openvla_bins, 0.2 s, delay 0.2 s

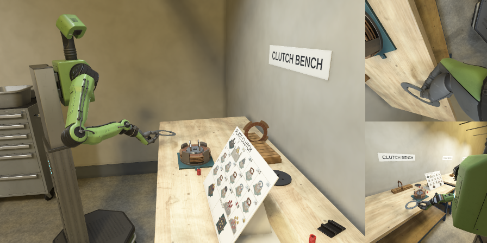R -152 76 1542, 77 -28 58, 10 94 32, 0, tips 16 41 124, 19 53 125, 6 53 124, -10 43 56. Base. Camera 646, -5 -95 -32

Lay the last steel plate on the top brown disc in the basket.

128 128 128 128 128 128 0 128 128 128 128 128 128 128 128 128 128 128 128 128 128 128
